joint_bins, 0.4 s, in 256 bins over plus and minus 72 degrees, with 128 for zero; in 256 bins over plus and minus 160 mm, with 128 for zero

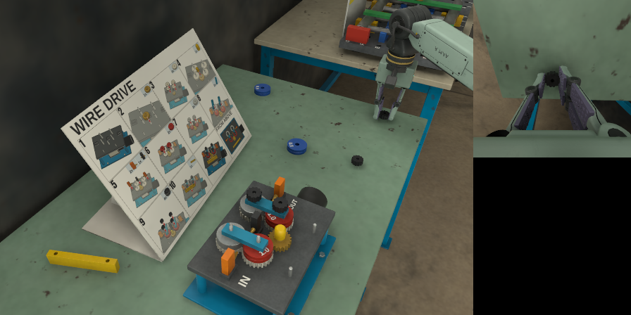R joints 92 93 -86 55 -89 95 -128, 513 -605 842, 0 0 -100, 100 2 0, 24. Torso joints 614. Base. Camera 401 397 1467, 38 -66 -65, -87 -49 0

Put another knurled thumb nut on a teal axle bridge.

128 131 129 129 130 131 124 0 128 128 128 128
